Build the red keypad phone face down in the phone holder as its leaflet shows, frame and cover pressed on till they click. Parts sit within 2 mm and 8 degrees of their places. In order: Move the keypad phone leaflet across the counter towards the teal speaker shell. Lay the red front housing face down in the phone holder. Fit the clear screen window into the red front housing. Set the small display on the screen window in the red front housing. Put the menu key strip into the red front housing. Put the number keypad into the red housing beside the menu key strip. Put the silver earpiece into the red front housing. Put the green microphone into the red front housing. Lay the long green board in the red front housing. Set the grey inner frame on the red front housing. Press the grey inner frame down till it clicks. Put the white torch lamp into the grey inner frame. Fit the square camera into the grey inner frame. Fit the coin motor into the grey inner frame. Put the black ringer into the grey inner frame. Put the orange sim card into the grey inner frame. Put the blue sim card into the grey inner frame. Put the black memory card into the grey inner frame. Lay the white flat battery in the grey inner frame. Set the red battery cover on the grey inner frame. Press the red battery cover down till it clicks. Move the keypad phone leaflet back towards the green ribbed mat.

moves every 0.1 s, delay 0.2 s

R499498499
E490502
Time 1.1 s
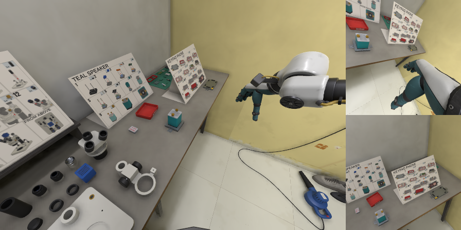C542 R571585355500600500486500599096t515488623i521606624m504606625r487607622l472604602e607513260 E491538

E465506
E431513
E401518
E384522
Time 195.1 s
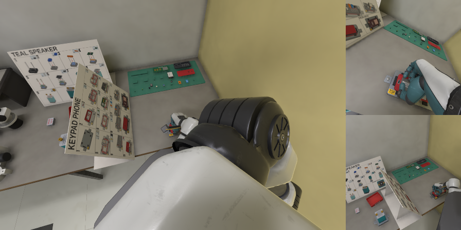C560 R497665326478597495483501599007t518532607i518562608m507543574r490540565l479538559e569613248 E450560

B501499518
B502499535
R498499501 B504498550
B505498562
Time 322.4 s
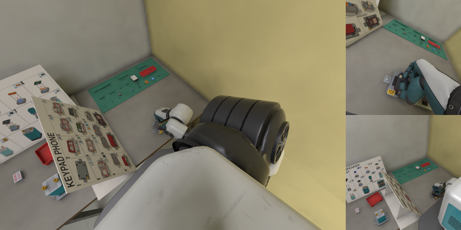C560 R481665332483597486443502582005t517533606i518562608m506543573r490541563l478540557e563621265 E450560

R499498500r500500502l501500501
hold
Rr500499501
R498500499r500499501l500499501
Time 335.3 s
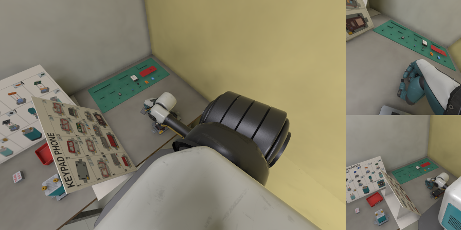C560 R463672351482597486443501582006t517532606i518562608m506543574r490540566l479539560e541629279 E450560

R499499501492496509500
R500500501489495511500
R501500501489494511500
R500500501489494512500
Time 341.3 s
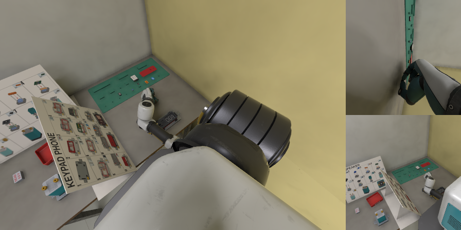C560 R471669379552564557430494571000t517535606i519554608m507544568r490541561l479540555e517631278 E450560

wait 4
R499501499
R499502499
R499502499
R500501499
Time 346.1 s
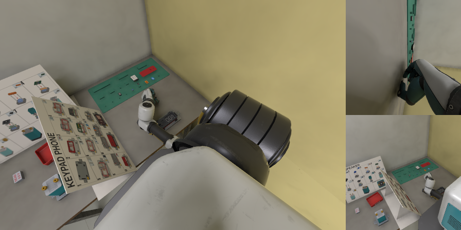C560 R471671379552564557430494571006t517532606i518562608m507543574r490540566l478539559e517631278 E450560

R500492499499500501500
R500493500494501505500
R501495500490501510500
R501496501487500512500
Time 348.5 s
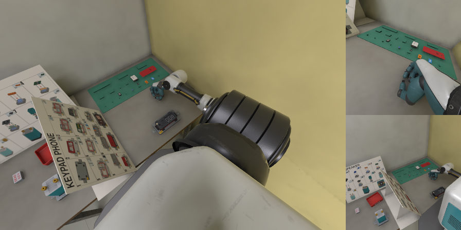C560 R471670378466587465432503573006t517532606i518562608m507543574r490540566l478539559e551613313 E450560

R500498499
hold
hold
hold
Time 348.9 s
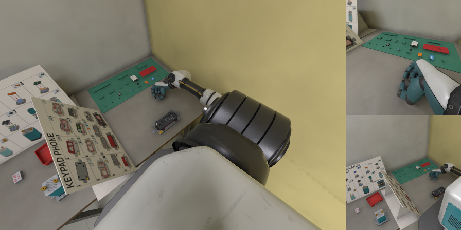C560 R471669377460582459432504573006t517532606i518562608m507543574r490540566l478539559e552611315 E450560

hold
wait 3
R499502501
R499504502500499500500
R500504501
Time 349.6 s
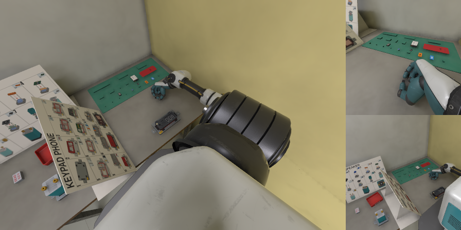C560 R471670377460582459432504573006t517532606i518562608m507543574r490540566l478539559e551611315 E450560

R500503500
hold
hold
Rl501499501
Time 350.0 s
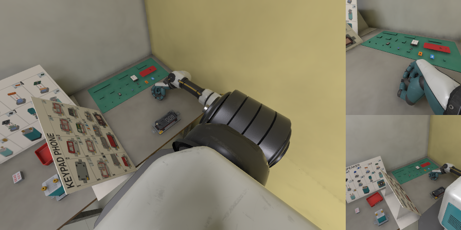C560 R471672378460582458431504572006t517532606i518562608m507543574r490540566l478539559e550612316 E450560

Rt500505500i500495500
R500499499500500500500
Ri500495500
Ri500495500
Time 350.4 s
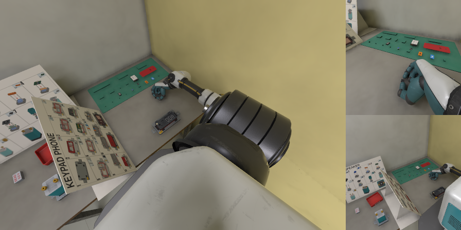C560 R471672378460582459431503572000t517536606i518558608m507543574r490540566l479539560e550612316 E450560

Ri500495500
Rt500497500i500499500
Rt500500499i500498498r500500499l500501499
Rt501502499i501497498m500500497r500500497l500500497
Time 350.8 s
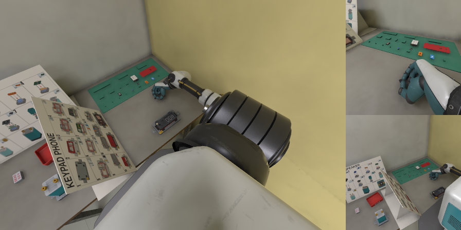C560 R471672378460582459431503572000t517537606i519553608m507543574r490540566l479539560e550612316 E450560

hold
Rm500500497r500500497l500500497
R499499499t500502500i500499500m500500497r500500497l501500497
Ri500499500m500500497l501501498
Rm500500497r500501498l500501498
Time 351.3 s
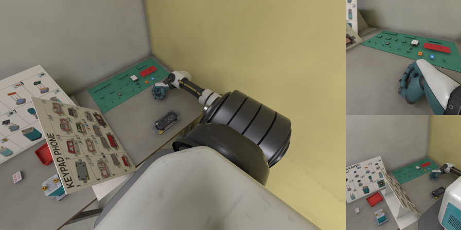C560 R471672378460582459431503572000t518538606i520551607m507544569r490540562l479539556e550612316 E450560

hold
R500496499t500500499i500501500m500500501r499500500l500500501
R500494499500501500500t500496501i499506501m500501503r499500503l500500503
R500493499500504500500t500494502i499510501m499500506r500500504l500500503
R499495498500509500500t500495501i499509501m499500506r500500504l500500503
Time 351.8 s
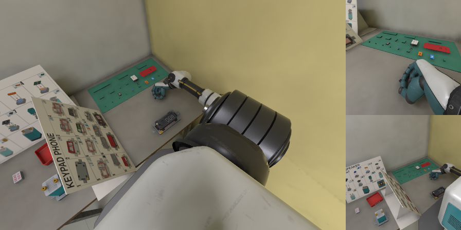C560 R471671378460582459432503573000t518537606i519555607m507544569r490540562l479540556e550611316 E450560

R500497497500514500500t500497500i499505500m500499503
R499498496500517500500m500500501r500500502
R499498496500519500500l500499501
R498498496500519500500
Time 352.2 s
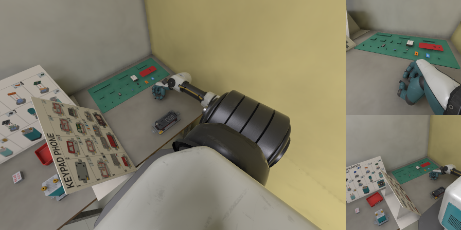C560 R471670378453582468448504586005t518533606i518562608m506543574r490540566l478540559e554613311 E450560

R497498496500520500500
R497498496501518500500
R498499497501512500500
hold
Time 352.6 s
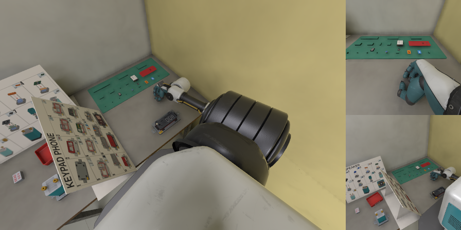C560 R470670377446582480470504595005t518533606i518562608m506543574r490540566l478539559e555618302 E450560

hold
hold
hold
R499498499
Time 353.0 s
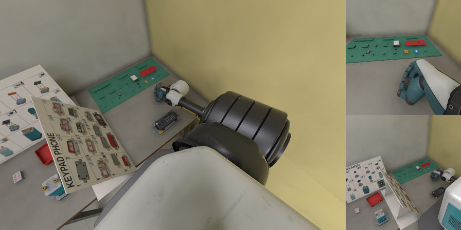C560 R470670377446582483474503597005t518533606i518562608m506543574r490540566l478539559e554619300 E450560

hold
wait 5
R500501498500506499500
R499504497500511498500
R499505497500508499500
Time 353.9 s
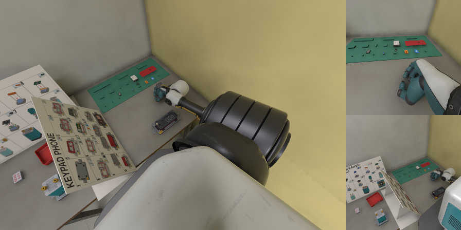C560 R470670377446582483475503597005t518533606i518562608m506543574r490540566l478539559e554619299 E450560

R499503499
hold
hold
hold
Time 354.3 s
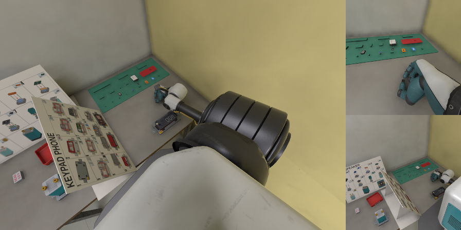C560 R470672377445583488484503599005t518533606i518562608m506543574r490540566l478539559e552621297 E450560

R499499499t500505500i501495500
hold
Ri501495500
Ri500495500
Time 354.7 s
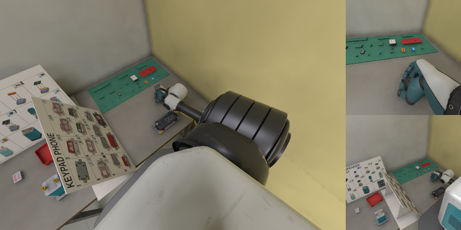C560 R470672377445583488484503599000t518536606i519558608m506543574r490540566l478539559e552621296 E450560

Ri500495500
Rt500498499i500499499
Rt500501498i500498498m500500497r500500497l501501498
Ri500499498
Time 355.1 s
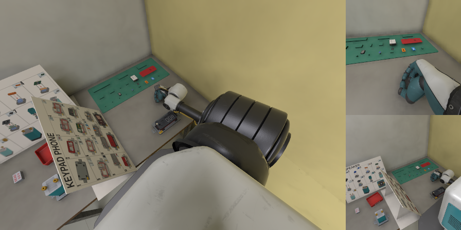C560 R470672377445583488484503599000t518536607i519555609m506543574r490540566l478539559e552621296 E450560

Rt500503499i500497499m500500497r500500497l501500497
Rm500500497r500500497l500500498
Rm500500497r500500497l500500498
Rm500500497l500501498
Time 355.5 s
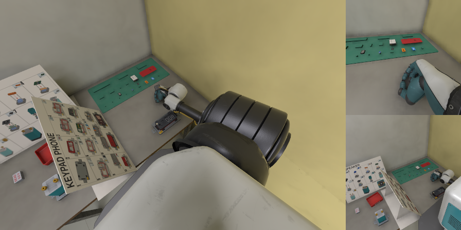C560 R470672377445583488484504599000t518536606i519555608m506544571r490540563l479539557e552621296 E450560

Ri501497498r500501498l500501498
R499496499
R499492499
R499489500
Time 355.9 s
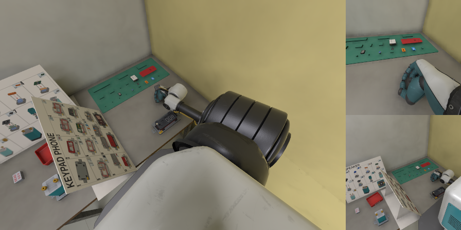C560 R470671377445583488484504599000t517535606i519555608m506544567r490541560l478541554e552621296 E450560

R499488500
R496489502501499498500
R492491505502497495500
R485493509504495492500
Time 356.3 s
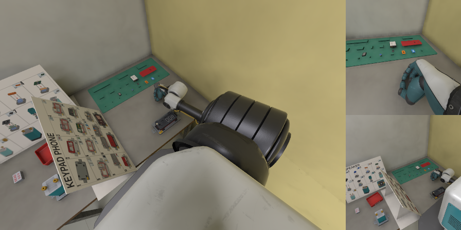C560 R470668378446583488483503599000t517535606i519555608m506544567r490541559l478541554e553620298 E450560

R479496513506492489500
R475498516507491486500
R474498516507491485500
R474498516507490486500
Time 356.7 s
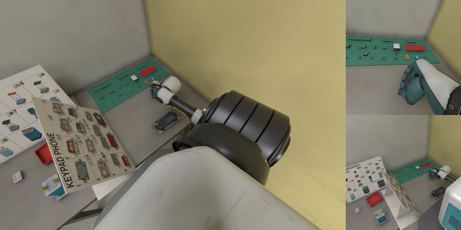C560 R463667383460591490474499596000t517535606i519555608m506544567r490541559l478541554e540623301 E450560

R475498516508490486500
R476498516508490486500
R475498515507491486500
R475498515507491486500
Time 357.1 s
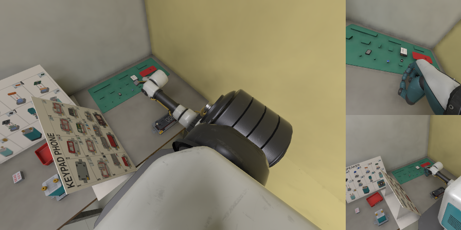C560 R454667390481598495460497591000t517535606i519555608m506544567r490541559l478541554e520624305 E450560

R475499515507491486500
R478498513507491487500
R482498510506493490500
R489498506504495494500
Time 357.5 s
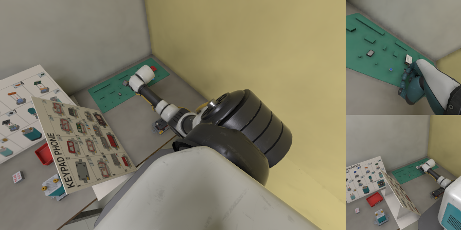C560 R445667397501600503447498585000t517535606i519555608m506544567r490541559l478541554e503619309 E450560

R496498502502498497500
hold
R500498498
hold
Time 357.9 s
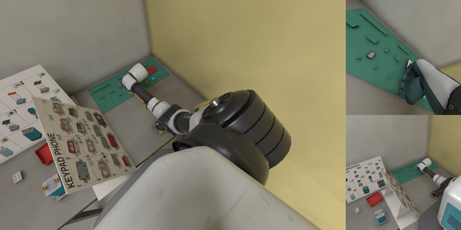C560 R442667399507600506444499583000t517535606i519555608m506544567r490541559l478541554e498617311 E450560

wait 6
R501498499
hold
Rt501504498i500497499m500501499r500501499
hold
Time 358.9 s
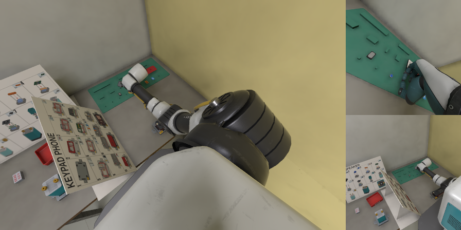C560 R442667399506600506444499583000t517535606i519555608m506544567r490541559l478541554e498617310 E450560

hold
R499498498505500494500
R499498498511500488500
R497499497513500485500
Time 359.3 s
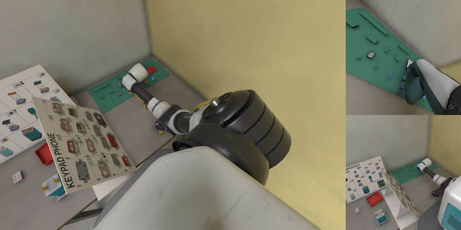C560 R442667399509599508444498583000t518536606i519555608m506545566r490542559l478541554e497617310 E450560

R498500497513500484500
R498500498513500484500
R499501498513500484500
R498501498513500484500
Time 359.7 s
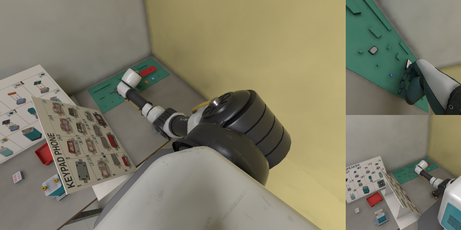C560 R442667400528593524443496582000t518536606i519555608m506545566r490542559l478541554e491617305 E450560

R498501498513500484500
R498500498514500484500
R499501498513500485500
R499502498510500488500
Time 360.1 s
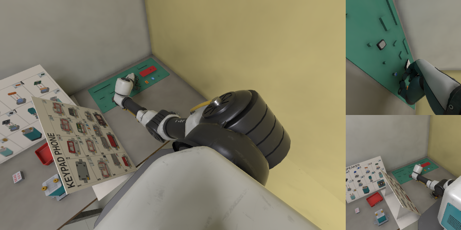C560 R442668400548578539442495582000t518536606i519555608m506545566r490542559l478541554e485615304 E450560

R500502499507500492500
R501502499
R502502500501499499500
R502502500
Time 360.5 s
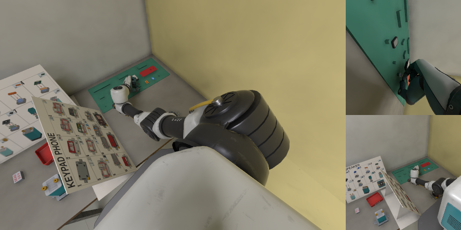C560 R443669400559564548442494581000t518536606i519555608m506545566r490542559l478541554e482613305 E450560

hold
R501499499
Rt500502499r500500501
Rm500499501
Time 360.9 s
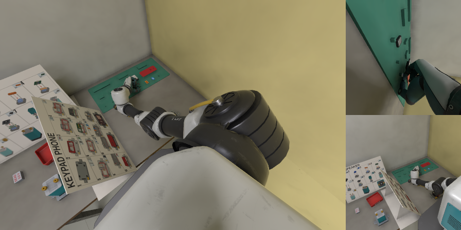C560 R443670400559564549441494580000t518536606i519555608m506545566r490542559l478541554e482613305 E450560

Rl500500501
Rm500500501
hold
hold
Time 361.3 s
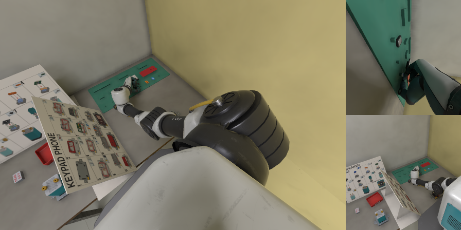C560 R443670401559564549441494580000t518536606i519555608m506544567r490542560l478541554e483613305 E450560

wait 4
R501499500
hold
Rt500502500i500498499m500500501
Rt500501500i500499500m500500501
Rt500499500i500501500m500500499
